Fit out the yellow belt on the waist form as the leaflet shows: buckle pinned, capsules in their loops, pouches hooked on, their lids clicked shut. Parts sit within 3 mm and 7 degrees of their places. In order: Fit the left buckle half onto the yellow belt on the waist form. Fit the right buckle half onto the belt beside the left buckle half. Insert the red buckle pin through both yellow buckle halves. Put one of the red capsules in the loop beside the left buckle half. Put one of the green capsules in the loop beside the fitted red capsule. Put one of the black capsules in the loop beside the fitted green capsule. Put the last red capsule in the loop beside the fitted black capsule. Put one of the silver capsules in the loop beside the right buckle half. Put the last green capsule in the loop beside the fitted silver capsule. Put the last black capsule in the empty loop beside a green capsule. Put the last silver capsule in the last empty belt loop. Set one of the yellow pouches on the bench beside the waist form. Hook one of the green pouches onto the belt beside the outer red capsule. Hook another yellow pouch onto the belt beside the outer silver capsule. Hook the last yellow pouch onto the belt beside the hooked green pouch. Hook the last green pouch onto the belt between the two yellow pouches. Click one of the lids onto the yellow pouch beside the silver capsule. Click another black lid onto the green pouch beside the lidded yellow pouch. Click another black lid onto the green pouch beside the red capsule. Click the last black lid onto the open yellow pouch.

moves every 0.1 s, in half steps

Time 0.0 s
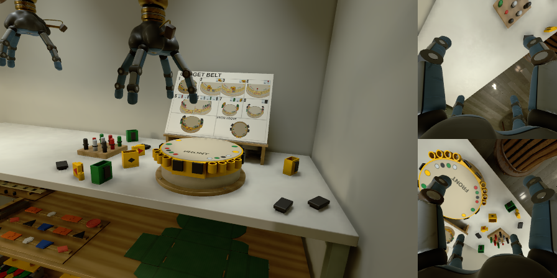C514 R461510400500600500403500522195t500390679i609500679m500609679r391500679e542444333 L331491468500600500597500478195t500610679i610500679m500390679r390500679e356455372

R501498498 L501498498i499500500m500501500r501500500
Rt500506500i494500500m500494500r506500500 L500494500t500494500i494500500m500506500r506500500e515494511
R501494498t500512500i489500500m500489500r511500500 L500490498t500488500i488500500m500512500r512500500e542492518
Rt500511500i489500500m500489500r511500500 L503494497t500489500i489500500m500511500r511500500e543494516
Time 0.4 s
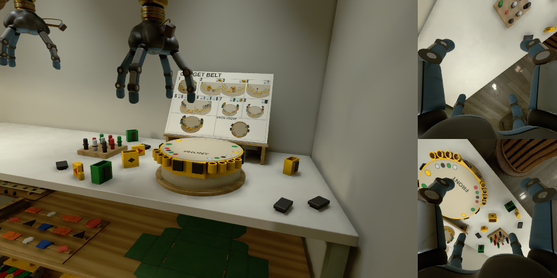C514 R461510400500600500403500522181t500400679i601500679m500601679r399500679e542444333 L330490468501600500597499478181t500600679i600500679m500400679r400500679e360454374

Rt500508500i489500500m500489500r511500500 L505498495t500492500i489500500m500511500r511500500e521496509
Rt500505500i489500500m500489500r511500500 Lt500494500i489500500m500511500r511500500
Rt500505500i489500500m500489500r511500500 Lt500495500i489500500m500511500r511500500
R499498496t500506500i489500500m500489500r511500500 Lt500494500i489500500m500511500r511500500
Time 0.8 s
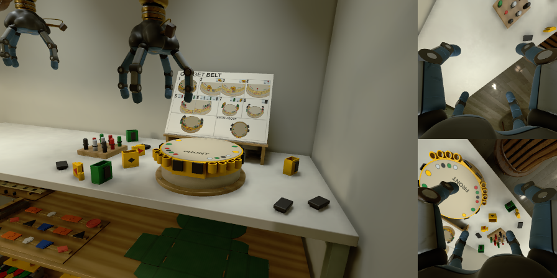C514 R461510400500600500403500522160t500408679i587500679m500587679r413500679e542444333 L331490468500600500597500478159t500592679i587500679m500413679r413500679e363454374

Rt500507500i489500500m500489500r511500500 Lt500493500i489500500m500511500r511500500
Rt500508500i489500500m500489500r511500500 Lt500492500i489500500m500511500r511500500
R501498496t500508500i489500500m500489500r511500500 L503496495t500491500i489500500m500511500r511500500e510496508
Rt500509500i489500500m500489500r511500500 Lt500491500i488500500m500512500r512500500e512496507
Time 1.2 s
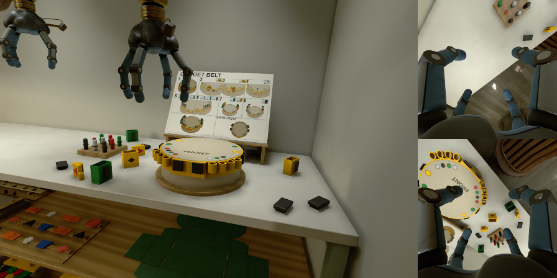C514 R461509400500600500403500522136t500418679i574500679m500574679r426500679e542444333 L331490467500600500597500478135t500582679i573500679m500427679r427500679e364454374

Rt500509500i489500500m500489500r511500500 Lt500491500i488500500m500512500r512500500
Rt500509500i488500500m500488500r512500500 Lt500491500i488500500m500512500r512500500
R501498496t500509500i488500500m500488500r512500500 Lt500491500i488500500m500512500r512500500
Rt500510500i488500500m500488500r512500500 Lt500490500i488500500m500512500r512500500
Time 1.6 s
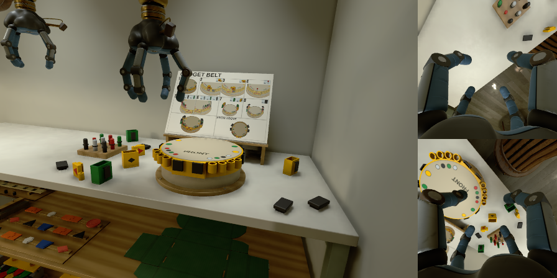C514 R461509399500600500403500522114t500428679i561500679m500561679r439500679e542444333 L331490467500600500597500478112t500571679i561500679m500439679r439500679e364454375

Rt500512500i487500500m500487500r513500500 Lt500488500i487500500m500512500r512500500 B500501500
Rt500512500i487500500m500487500r513500500 Lt500488500i487500500m500513500r513500500 B502507500
Rt500513500i487500500m500487500r513500500 Lt500488500i487500500m500513500r513500500 B505517500
Rt500513499i487500499m500487499r513500499 Lt500487500i487500500m500513500r513500500 B508528499
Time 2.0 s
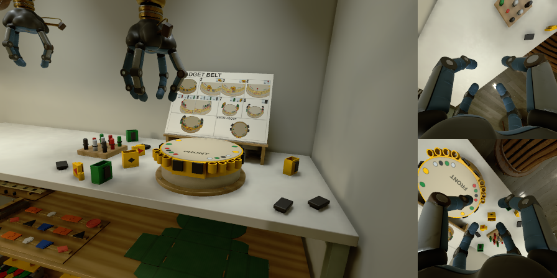C514 R458509401499600500403499522079t500446679i544500679m500544679r456500679e539444335 L328489469499600500597501478078t500554679i543500679m500457679r456500679e361454376

Rt500513499i492500499m500492499r508500499 Lt500487500i494500500m500506500r507500500 B510537499
Rt500513500i494500500m500494500r506500500 Lt500487500i494500500m500506500r506500500 B513544500
Rt500512500i496500500m500496500r504500500 Lt500487500m500504500r504500500 B515550500
Rt500500499i497500499m500497499r503500499 Lt500496498i491500497m500509497r509500497 B515554499
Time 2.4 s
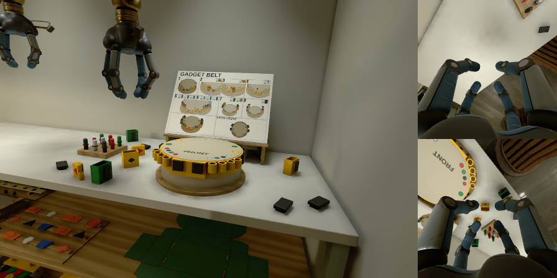C514 R438509412500600500403500523055t500461679i536500679m500536679r464500679e521444345 L308490480500600500597500478054t500538679i536500679m500464679r464500679e344454386

Rt500507497i486500495m500486495r514500495 Lt500499499i498500499m500502499r502500499 B515555499
Rt500504500i499500500m500499500r501500500 Lt500496498i495500498m500505498r504500498 B515554500
Rt500502501 Lt500487497i487500495m500513495r513500495 B515551500
Rt500501502 Lt500480492i475500488m500525488r525500488 B513546499
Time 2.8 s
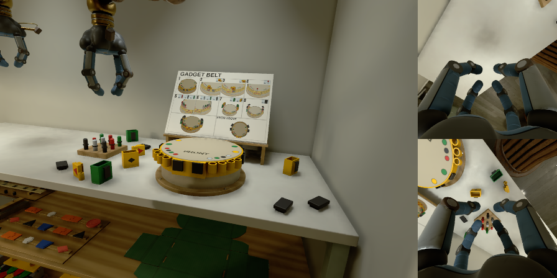C514 R417509424500600500403500523050t500464678i533500678m500533678r467500678e500444356 L287490492500600500597500477035t500529676i525500675m500475675r475500675e323454398

Rt500505497i491500496m500491496r509500496 Lt500502502i506500502m500494502r494500502 B511540499
Rt500500501i501500500m500501500r499500500 B509532500
Rt500500501 B507522500
B503512500
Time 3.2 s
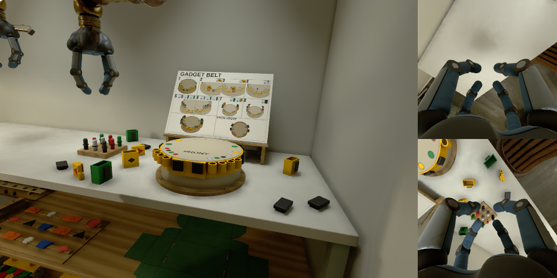C514 R405509431500600500403500523048t500465679i533500678m500533678r467500678e487444363 L275490499500600500597499477048t500534679i533500678m500467678r466500678e310454405

Lm500498501r498500501
Ri501500501m500501501r499500501
hold
hold
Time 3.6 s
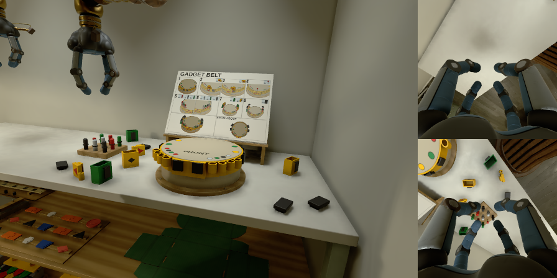C514 R407509430500600500403500523050t500466679i535500679m500535679r465500679e486444363 L276489498500600500597500477049t500535679i534500678m500465679r465500679e309454405

hold
hold
hold
hold
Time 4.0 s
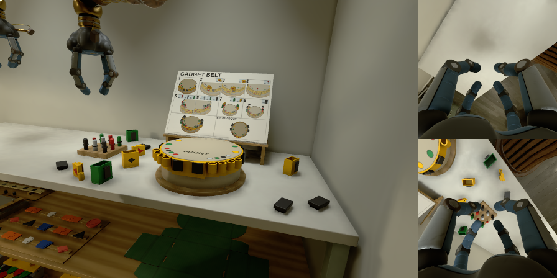C514 R405509430500600500403500523050t500466679i535500679m500535679r465500679e486444364 L275490499500600500597500477049t500535679i534500678m500465679r465500679e309454406

hold
hold
hold
L501504498
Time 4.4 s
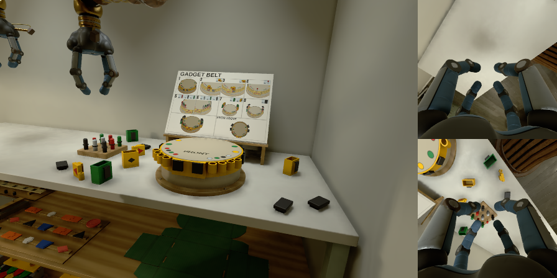C514 R406509430500600500403500523050t500466679i535500679m500535679r465500679e486444363 L276490498500600500597500477049t500535679i534500678m500465679r465500679e309454406

R499498498e500508506 L499510498e500508506
Re500516508 L499516498e500518506
Re501520510 L499520498e500522506
Re503520512 L501524498e502524506
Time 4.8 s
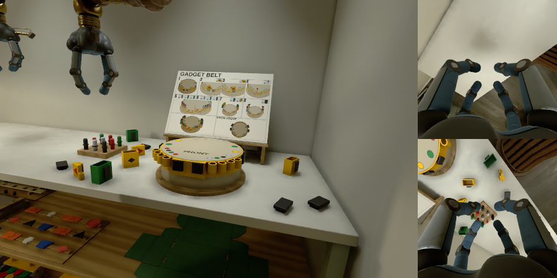C514 R406509430500600500403500523050t500466679i535500679m500535679r465500679e486447364 L275494499500600500597500477049t500535679i534500678m500465679r465500679e309458406

Re501524512 L501528496e502528506
R501496498e501528512 L501532496e499532504
Re502528514 L501534498e499534504
Re502528516 L501538498e502536506
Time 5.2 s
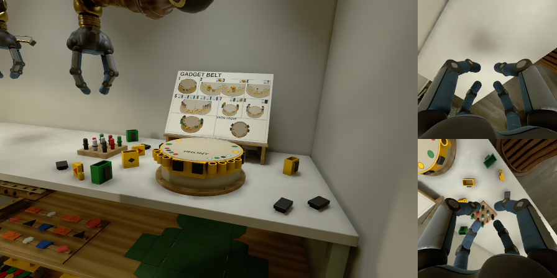C514 R406509430500600500403500523050t500466679i535500679m500535679r465500679e487453366 L275502499500600500597500477049t500535679i534500678m500465679r465500679e309465406

Re500530516 L501538498e502538506
Re500532516 L501540498e499538504
Re500530516 L501538498e499538504
R501500498e500530516 L501538496e499538504
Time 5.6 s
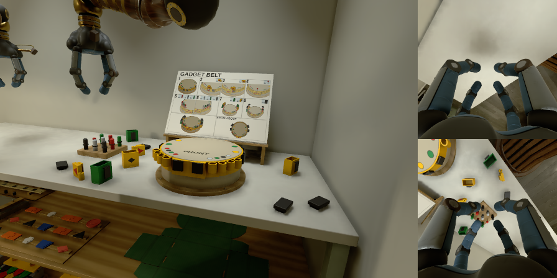C514 R406509430500600500403500523050t500466679i535500679m500535679r465500679e488460369 L276512499500600500597500477049t500535679i534500678m500465679r465500679e309474406

Re500530516 L499536496e502536506
Re500528516 L499532498e502534506
R501500498e500522516 L502528499e500530506
Re499518513 L501524498e499524504
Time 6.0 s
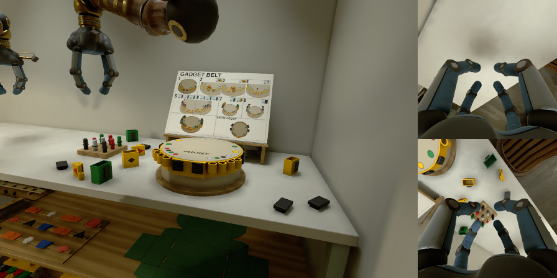C514 R406509430500600500403500523050t500466679i535500679m500535679r465500679e488466372 L275519499500600500597500477049t500535679i534500678m500465679r465500679e309483406

Re499516511 L501520496e501518504
Re498512509 L501514496e501514504
L501508498e499508504
Le500502506
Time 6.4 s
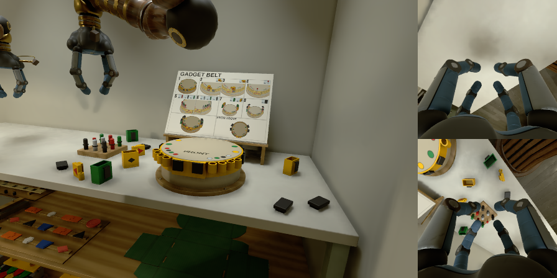C514 R406509430500600500403500523050t500466679i535500679m500535679r465500679e488469373 L276522499500600500597500477049t500535679i534500678m500465679r465500679e309486406

L501500498
hold
hold
R500510492500498500500e507492502
R498520484500494500500t500501500i499500500m500499500r501500500e517484502
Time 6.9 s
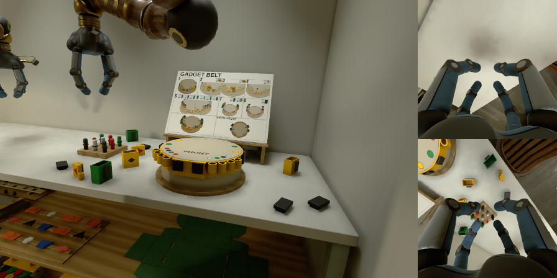C514 R406509430500600500403500523050t500466679i535500679m500535679r465500679e488469373 L276522499500600500597500477049t500535679i534500678m500465679r465500679e309487406

R495536474500490500500t500504498i494500498m500494498r506500498e530472505
R491554465500484500500t500501500i498500500m500498500r502500500e540458512
R491568457500480500500e535464507
R491576451501480502500e520490489
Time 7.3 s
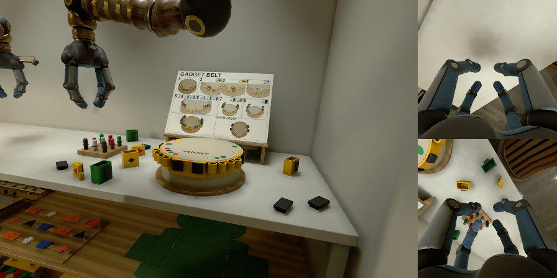C514 R404522423501600500401501511045t500467679i532500679m500532679r468500679e495462375 L276522499500600500597500477049t500535679i534500678m500465679r465500679e309487406

R488580447501478502500
R488580447501478502500
R489578451500480500500
R488574456500480500500e491524475
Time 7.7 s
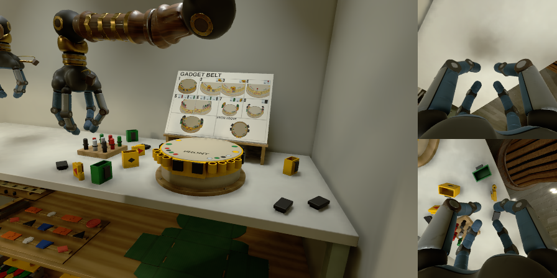C514 R401540412500600500400500495046t500467679i533500679m500533679r467500679e496465370 L276522499500600500597500477049t500535679i534500678m500465679r465500679e309487406

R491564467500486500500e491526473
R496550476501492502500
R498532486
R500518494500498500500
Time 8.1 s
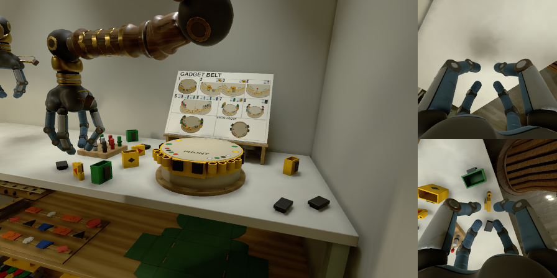C514 R400551407500600500401500487046t500467679i533500679m500533679r467500679e495469366 L276522499500600500597500477049t500535679i534500678m500465679r465500679e309486406

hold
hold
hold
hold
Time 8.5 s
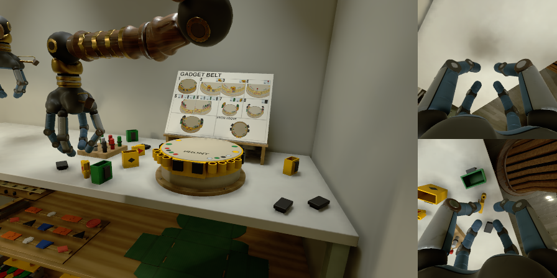C514 R400552407500600500401500486046t500467679i533500679m500533679r467500679e495469366 L276522499500600500597500477049t500535679i534500678m500465679r465500679e309486406

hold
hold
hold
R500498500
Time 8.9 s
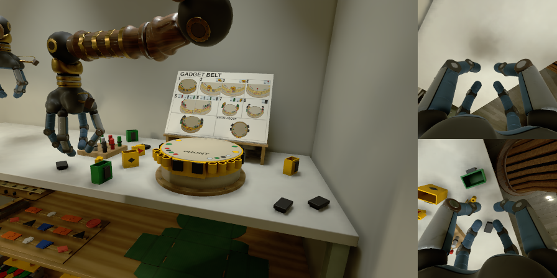C514 R400552407500600500401500486046t500467679i533500679m500533679r467500679e495469366 L276522499500600500597500477049t500535679i534500678m500465679r465500679e309486406

R503494503500504500500
R506486507500508500500
R512474513500516500500
R516462521500522500500
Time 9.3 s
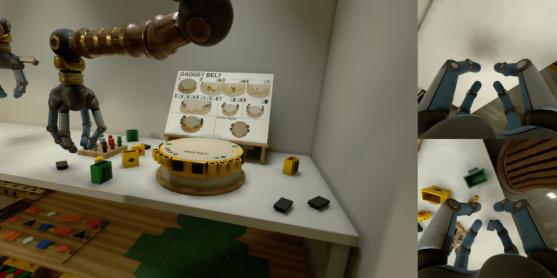C514 R401549409500600500400500493046t500467679i533500679m500533679r467500679e495469365 L276522499500600500597500477049t500535679i534500678m500465679r465500679e309486406

R520452528500528500500
R521448532500532500500
R520458530500532500500
R519474524500530500500
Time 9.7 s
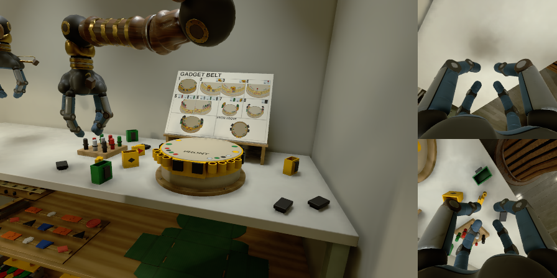C514 R405539416500600500401500516046t500467679i533500679m500533679r467500679e496469364 L276522499500600500597500477049t500535679i534500678m500465679r465500679e309486406

R512500515500526500500
R506522509500524500500
R502538501500522500500
R501546498501518498500
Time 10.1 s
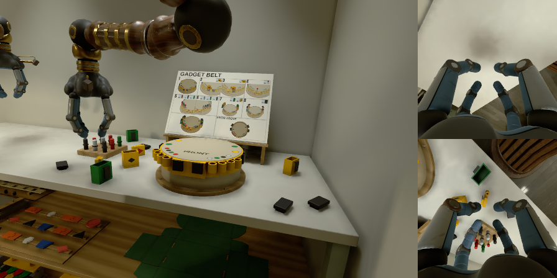C514 R407543419499600499406500535046t500467679i533500679m500533679r467500679e493473360 L276522499500600500597500477049t500535679i534500678m500465679r465500679e309486406

R501546498501516498500
R499540498502514499500
R499528498501510502500
R501516496500506500500
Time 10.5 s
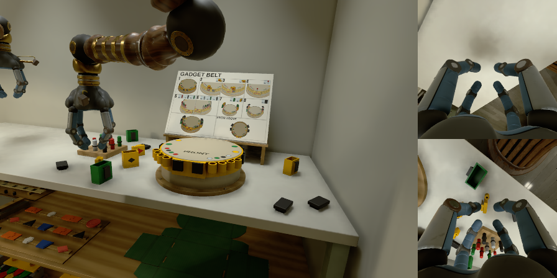C514 R407552419500600499411500545046t500467679i533500679m500533679r467500679e491477357 L276522499500600500597500477049t500535679i534500678m500465679r465500679e309486406

hold
R499500498
hold
hold
hold
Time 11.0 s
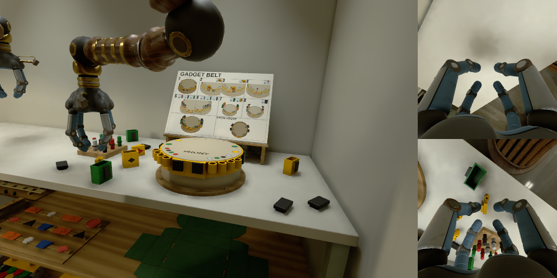C514 R407553419500600499411500546046t500467679i533500679m500533679r467500679e490477357 L276522499500600500597500477049t500535679i534500678m500465679r465500679e309486406

R502500499500502500500
R502502499
R504506501502504499500
R505510503502506501500
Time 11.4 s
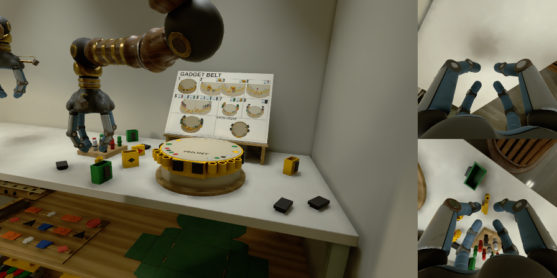C514 R408554419500600500412500548046t500467679i533500679m500533679r467500679e490477356 L276522499500600500597500477049t500535679i534500678m500465679r465500679e309486406

R505514505501508502500
R507514504500508500500
R505514505500508500500
R505518505500508500500
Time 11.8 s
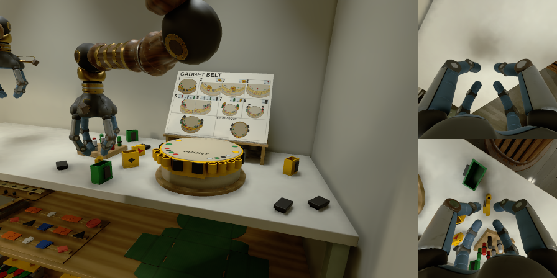C514 R409557421500600500415500553046t500467679i533500679m500533679r467500679e489479355 L276522499500600500597500477049t500535679i534500678m500465679r465500679e309486406

R505522503502506499500
R502524499502504499500
R501524498
R501522498t500503500i497500500m500497500r503500500
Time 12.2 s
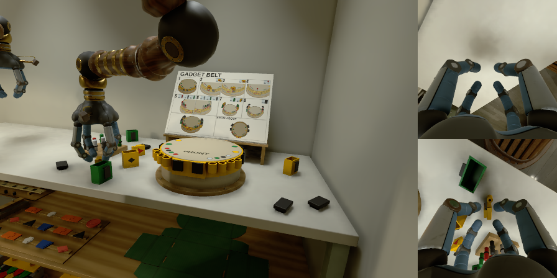C514 R409563422500600500417500556046t500467679i533500679m500533679r467500679e488480354 L276522499500600500597500477049t500535679i534500678m500465679r465500679e309486406

R501516498t500505500i495500500m500495500r505500500
R499510498t500505500i495500500m500495500r505500500
Rt500505500i495500500m500495500r505500500
Rt500505500i495500500m500495500r505500500
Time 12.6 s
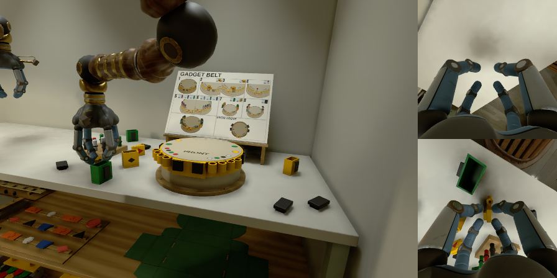C514 R409565422500600500417500555034t500473679i527500679m500527679r473500679e487481353 L276522499500600500597500477049t500535679i534500678m500465679r465500679e309486406

Rt500505500i495500500m500495500r505500500
Rt500505500i494500500m500494500r506500500
Rt500500499i499500500m500494500r506500500
Rt500502499i497499499m500497499r502500499
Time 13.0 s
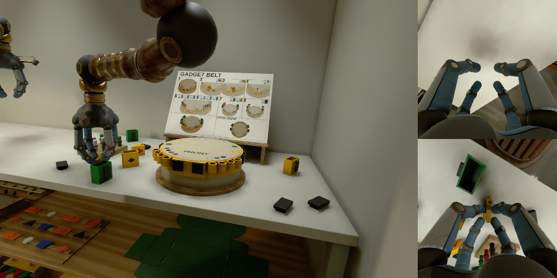C514 R409565422500600500417500555028t500476680i524501680m500523680r477500680e487480353 L276522499500600500597500477049t500535679i534500678m500465679r465500679e309486406

R501500498t500507496i490499495m500491495r508500495
Rt500513495i484499492m499487492r514500492
R501498498t500511495i486499493m499488493r513500493
R499488498500498500500m499490495
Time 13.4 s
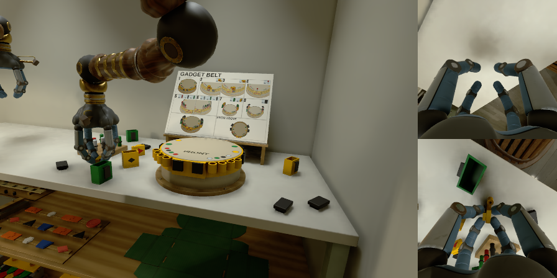C514 R409565422500600500417500555023t500477679i522502679m501520678r478500679e487480353 L276522499500600500597500477049t500535679i534500678m500465679r465500679e309486406

R499472498500494500500i488497493
R501448498500488500500
R505428497500482500500i488496494m498491495
R518424489500478500500t500510495i487496494m498490495r514499493
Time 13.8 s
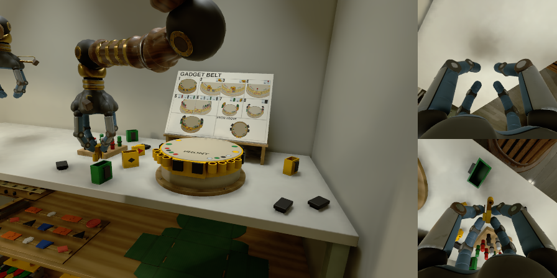C514 R410552421500600501411500546023t500477679i522502678m501520678r478500679e491477356 L276522499500600500597500477049t500535679i534500678m500465679r465500679e309486406

R535430483500472500500t500511494i486495493m498489494r515499492
R556448471500468500500t500513493i484495491m498487493r517499490
R575466462498466501500i483495491m498486493r518499490
R589478454498464501500
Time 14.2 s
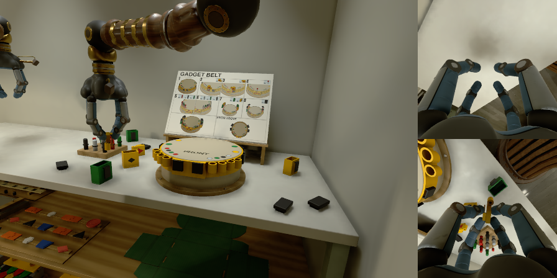C514 R423542415500600501403500523023t500477679i522502678m501520678r478500678e505466353 L276522499500600500597500477049t500535679i534500678m500465679r465500679e309486406

R595486452498462501500i483494491m498487493
R596488450498462501500
R596488450498462499500
R595488452498462499500
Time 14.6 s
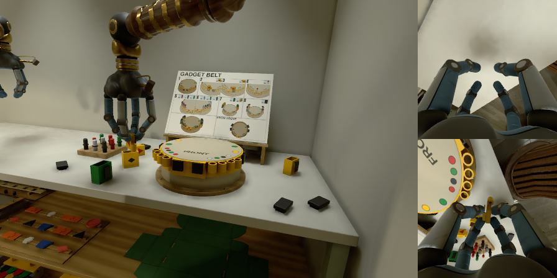C514 R445539404500600501400500493023t500477679i522502678m501520678r478500678e522449341 L276522499500600500597500477049t500535679i534500678m500465679r465500679e309486406

R593488453498464501500e555420440
R595486452500464500500
R593488451500464500500i483493491m497488494
R589490452498464501500
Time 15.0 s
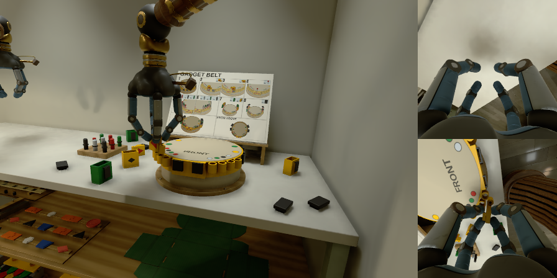C514 R463537395500600501405500469023t500477679i522501678m501520678r478500678e533430327 L276522499500600500597500477049t500535679i534500678m500465679r465500679e309486406

R582494458498468501500
R564502467500474500500 L498500499
R543508476499482498500
R522510488499492498500
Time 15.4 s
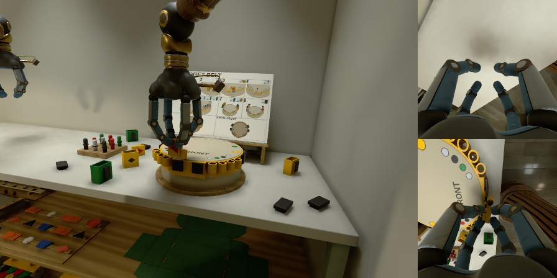C514 R478538388500600500414500450023t500477679i522501678m501520678r478500678e538417319 L276522498500600500597500477049t500535679i534500678m500465679r465500679e309486406

R507510494i484492491m497489494
Rt500510495i489493495m497495498r513499494
R498500499500500500500
Rr513499493
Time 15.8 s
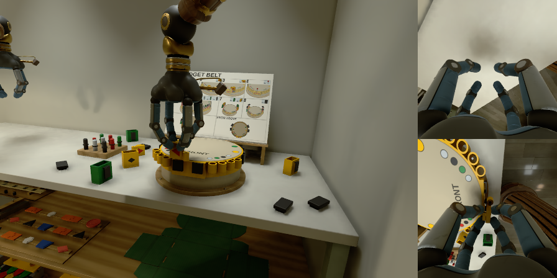C514 R479539387500600500414500449024t500477679i522501679m501520678r478500679e538417318 L276522499500600500597500477049t500535679i534500678m500465679r465500679e309486406

Rt500512494
hold
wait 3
R496498499
hold
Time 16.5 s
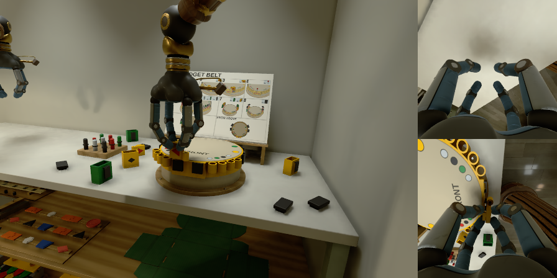C514 R479539387500600500414500449024t500477679i522501679m501520678r478500679e538417318 L276522498500600500597500477049t500535679i534500678m500465679r465500679e309486406

R496498499
Rm496495498r514498493
hold
hold
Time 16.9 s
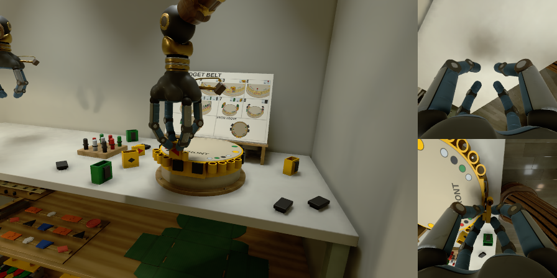C514 R478539387500600500414500449024t500477679i522501679m501521679r478500679e538417319 L276522499500600500597500477049t500535679i534500678m500465679r465500679e309486406

R499498498500498500500
R499500496502496499500
R497502495501496498500
R497502495501494498500
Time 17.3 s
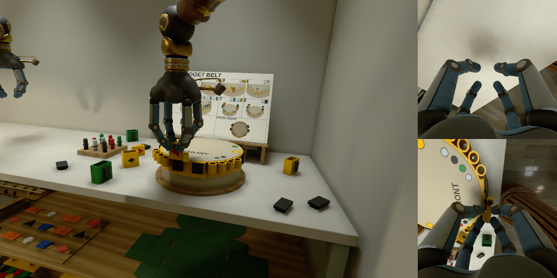C514 R478540387501600501416501446024t500477679i522501679m501521679r478500679e538417319 L276522498500600500597500477049t500535679i534500678m500465679r465500679e309486406

R497502495502494499500
R497504495502494499500
R499506496
R499508496
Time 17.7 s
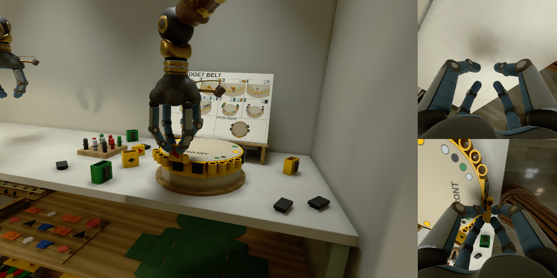C514 R478541386501600502417502444024t500477679i522501679m501521679r478500679e538417319 L276522498500600500597500477049t500535679i534500678m500465679r465500679e309486406

R497508497
R498506499
hold
hold
hold
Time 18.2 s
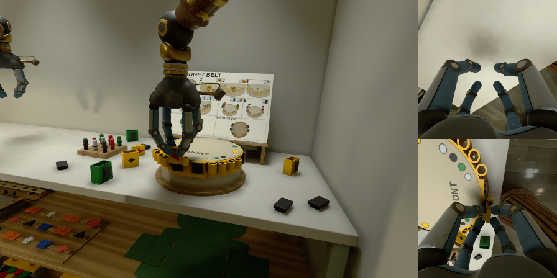C514 R478543386501600502417502444024t500477679i522501679m501521679r478500679e537418319 L276522499500600500597500477049t500535679i534500678m500465679r465500679e309486406

R498504499
R499510498t500509495i491496496m496496498r511498495
R499518498500498500500t500503498i497498498m499499499r504499498
R498524499t500499500i501500500m500501500r499500500
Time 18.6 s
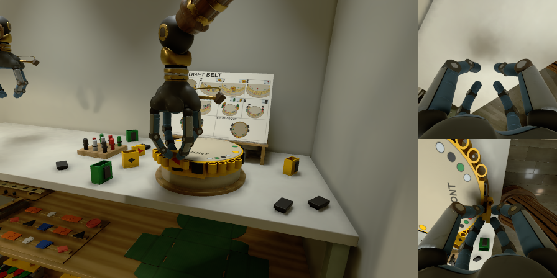C514 R478546386501600502418502443025t500476679i523502679m501521679r477499679e537420319 L276522498500600500597500477049t500535679i534500678m500465679r465500679e309486406

R498520499t500499500m500501500r499500500
R498512499t500498500i502499500m500502500r498500500e496516501
R498504499t500498500i503499500m500503500
Rt500494500i506499500m499508500r494500500
